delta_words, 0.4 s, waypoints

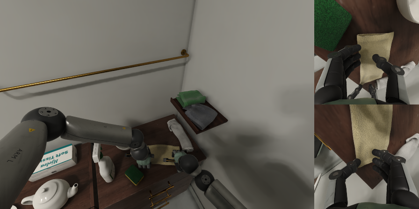R 118 754 343, -7 88 47, 2 -47 88, 28, tips 0 -24 145, 23 22 147, 0 22 147, -23 22 147. L -62 742 347, 6 95 30, 8 -30 95, 28, tips 0 24 145, 23 -22 147, 0 -22 146, -23 -22 147. Base. Head -8 42. Camera 808, 0 67 74, 100 0 0

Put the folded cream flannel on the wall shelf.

R left 5 up 21 near 10 tipnear 1 ccw 4 tipleft 1t500500500i500500500m500500500r500499500 L right 7 up 29 away 5 tipnear 5 cw 13 tipleft 1 open 1t500500500i500500500m500500500r500500500 B500500500
